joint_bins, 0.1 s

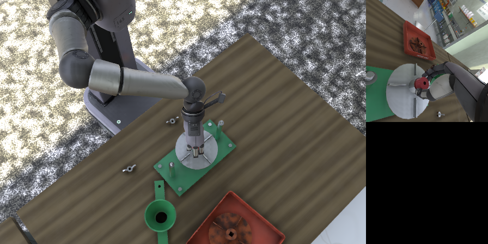R joints 122 30 49 92 80 74 -75, 580 -159 129, -1 0 -100, 70 -71 0, 29, tips 13 18 105, 20 60 105, 5 60 105, -8 34 55. Torso joints 714. Base. Camera 771 -437 1139, -25 28 -93, 74 67 0

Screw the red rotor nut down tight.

128 128 128 128 128 128 128 92 128 128 128 128 128 128 128 128 128 128 128 128 128 128 128 128
